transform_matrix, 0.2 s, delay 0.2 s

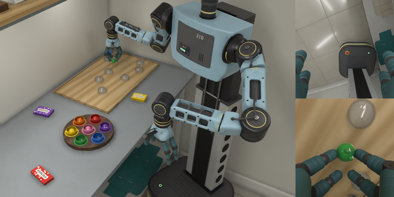R 80 -649 70, -1 -1 -100, 81 -58 0, 23, tips 18 -18 131, 19 22 131, -19 12 129, -19 -12 128. L 411 150 135, 0 0 -100, 0 -100 0, 112, tips 19 66 131, 19 -66 131, -19 -66 131, -19 66 131. Base. Camera 1042 808 1051, -52 -61 -59, -77 64 2
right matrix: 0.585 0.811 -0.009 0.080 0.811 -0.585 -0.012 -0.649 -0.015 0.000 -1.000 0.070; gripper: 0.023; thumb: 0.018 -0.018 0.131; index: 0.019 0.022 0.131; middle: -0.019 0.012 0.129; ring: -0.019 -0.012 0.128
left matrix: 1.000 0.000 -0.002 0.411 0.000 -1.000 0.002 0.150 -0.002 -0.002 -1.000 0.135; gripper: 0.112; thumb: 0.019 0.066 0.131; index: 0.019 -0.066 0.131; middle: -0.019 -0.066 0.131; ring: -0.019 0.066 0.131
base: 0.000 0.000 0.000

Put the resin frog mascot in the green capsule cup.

right matrix: 0.493 0.870 0.001 0.173 0.870 -0.493 -0.004 -0.567 -0.003 0.003 -1.000 0.070; gripper: 0.009; thumb: 0.018 -0.012 0.129; index: 0.019 0.013 0.128; middle: -0.019 0.012 0.128
left matrix: 1.000 0.000 -0.002 0.411 0.000 -1.000 -0.001 0.150 -0.002 0.001 -1.000 0.135
